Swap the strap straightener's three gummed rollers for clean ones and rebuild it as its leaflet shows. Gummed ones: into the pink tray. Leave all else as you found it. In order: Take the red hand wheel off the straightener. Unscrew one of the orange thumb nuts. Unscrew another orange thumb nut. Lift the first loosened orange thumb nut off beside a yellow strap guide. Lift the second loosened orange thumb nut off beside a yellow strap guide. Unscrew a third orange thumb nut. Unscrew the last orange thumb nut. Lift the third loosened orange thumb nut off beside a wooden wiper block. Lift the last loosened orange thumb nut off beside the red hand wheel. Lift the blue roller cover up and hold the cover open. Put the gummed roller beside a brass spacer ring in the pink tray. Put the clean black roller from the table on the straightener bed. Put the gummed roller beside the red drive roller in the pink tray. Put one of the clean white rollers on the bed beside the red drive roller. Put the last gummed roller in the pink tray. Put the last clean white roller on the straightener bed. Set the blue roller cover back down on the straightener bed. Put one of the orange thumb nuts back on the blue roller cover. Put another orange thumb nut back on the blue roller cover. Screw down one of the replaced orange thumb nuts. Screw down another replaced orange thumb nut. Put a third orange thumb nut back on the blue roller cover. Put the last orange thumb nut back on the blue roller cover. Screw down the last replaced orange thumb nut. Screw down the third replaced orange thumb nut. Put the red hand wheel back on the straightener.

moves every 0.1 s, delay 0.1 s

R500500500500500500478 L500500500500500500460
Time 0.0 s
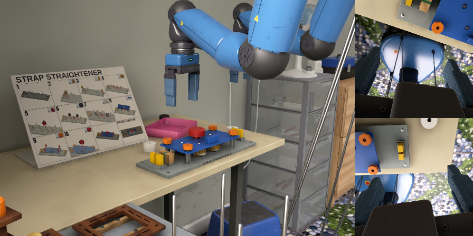C513 R556546595500600500559500581094e600510532 L502549508500600500559500581094e541512441

R498500491500501500500 L500500490500502500460
R495501477500502500500 L500500475500504500460
R492502463500503500500 L501500460500506500500
R490502453500504500500 L501500450500508500460
R489502448500504500500 L501501446500509500468
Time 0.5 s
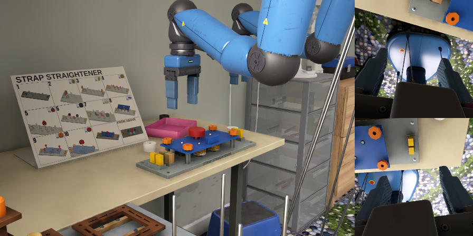C513 R553547583500600500562500578072e602512526 L502549495500600500565500576067e545514434

R489503448500504500500 L501501445500509500500
R489504450499504500500 L501501446499509500500
R488505450499504500500 L500502447499509500500
R488504450499504500500 L500502452499509500500
R489504449499504501500 L501501461499507500500
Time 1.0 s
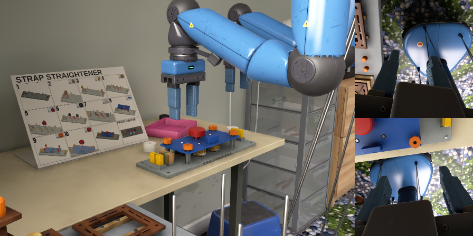C513 R547549555501600501568499573072e609515513 L502550465501600501577499564042e558515416

R488503449499504501500 L500500475499504501500
R488503449500504500500 L500500490
R488502449499505500500
R488501449499505500500
R487501449499504500500
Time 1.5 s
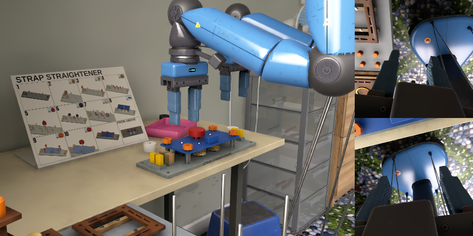C513 R540550527500600501574499567072e614515508 L502550457500600500580500560042e564514412

R488500449499504501500
R488499449499504501500
R488500449499504500500
R489500455499504500500
R491500465499503500500
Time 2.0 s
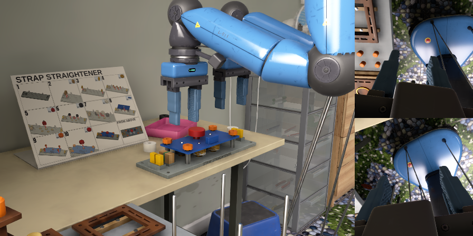C513 R534550499500600501579499561072e611515506 L502550457500600500580500560042e564514412

R493500478
hold
hold
hold
hold
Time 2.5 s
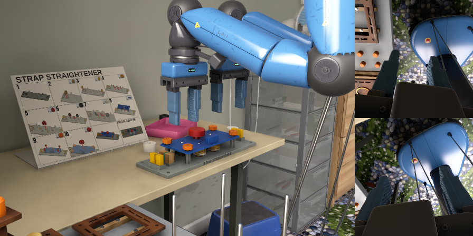C513 R532550492500600500580500560072e607515504 L502550457500600500580500560042e564514412

hold
B504495502
B510488504
B517480507
R500500504 B523474509
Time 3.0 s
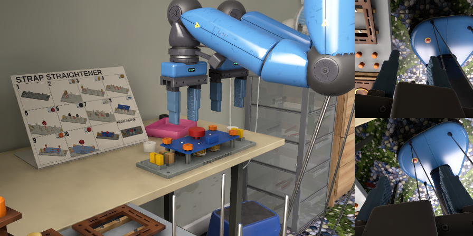C513 R531550494500600500579500561072e607515508 L502550459500600500580500560042e564514415

B529467511
B533462513
B536459515
B538457516
B539456516
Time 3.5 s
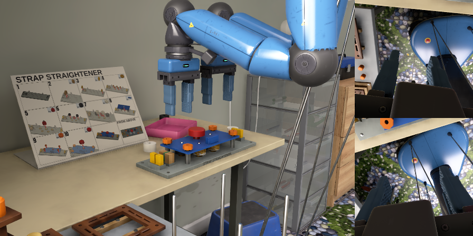C513 R526550518500600500576500564072e602515532 L499550482500600500577500564042e564514438

B539456516
B538457516
B535460514
B531464512
B526470511
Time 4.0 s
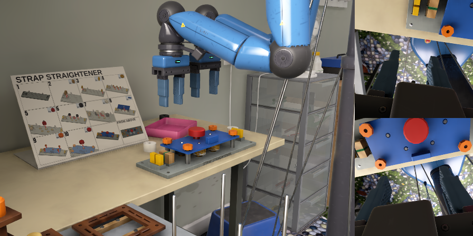C513 R519550545500600500573500569072e593515563 L494550507500600499573501569042e561514467

B520477509
B514484506
B507491503
hold
hold
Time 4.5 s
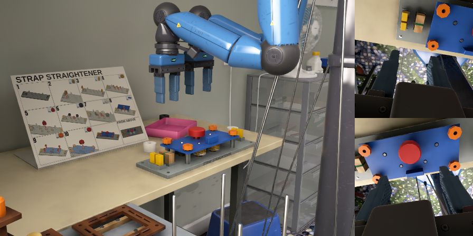C513 R516550556500600500571500571072e589515578 L491550517500600499571501570042e559514481

hold
hold
hold
hold
R500502501 L500502501
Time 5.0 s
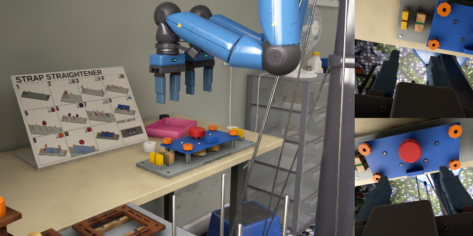C513 R516550555500600500571500571072e589515578 L492550516500600500571500570042e560514481

R500507499e500507500 L500507499e500507500
R501514499e500516500 L501515499e500516500
R500521499e500521500 L501521499e500521500
R500526500e501521500 L500525500e501521499
R500525501e501521500 L499525501e501520500
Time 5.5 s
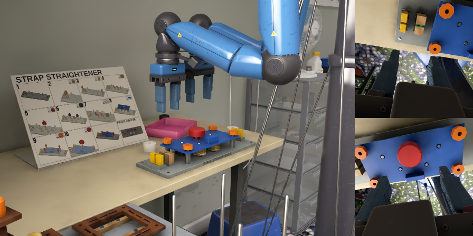C513 R516558555500600500571500571072e589520578 L492558516500600500571500570042e560520481

R500521501e500520500 L500521501e500520500
R500519500e500520500 L500519500e500520500
R500519499e500520500 L501519499e500520500
R500519499e500520500 L500519499e500520500
R500518500e500520500 L500518500e500520500
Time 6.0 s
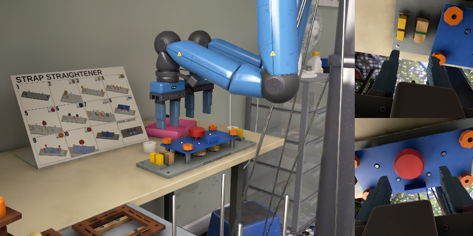C513 R516570555500600500571500571072e589532578 L492570516500600500571500570042e560531480

R500514501e499520500 L500515500e498520501
R500508500e498514499 L500508500e498515501
R500502500
hold
hold
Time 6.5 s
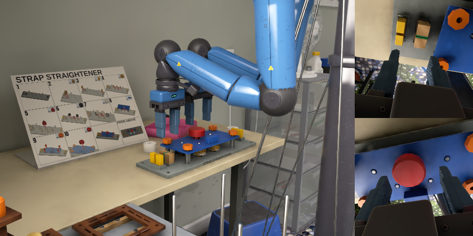C513 R516575555500600500571500571072e589540578 L492575516500600500571500570042e559540481

hold
R498509497
R496518494
R497519495
R499515498
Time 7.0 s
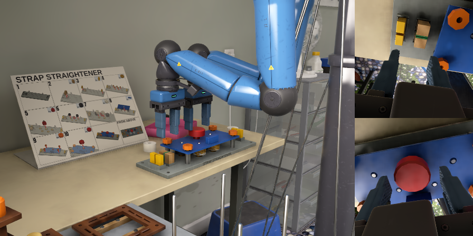C513 R515580553500600500571500571072e589539578 L492575516500600500571500570042e560539481

R501512499
R501508500
R500504500
hold
R500500500
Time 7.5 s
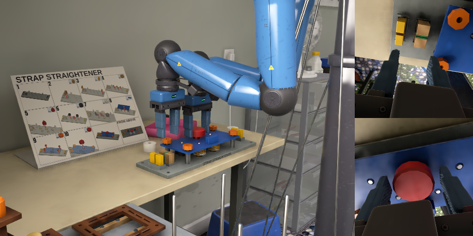C513 R515585553500600500571500571072e590540578 L492575516500600500571500570042e560539481

hold
R500500500500500500460
R500500500500500500460
R500499500500500500460
R500499500500500500460
R500500500500500500490
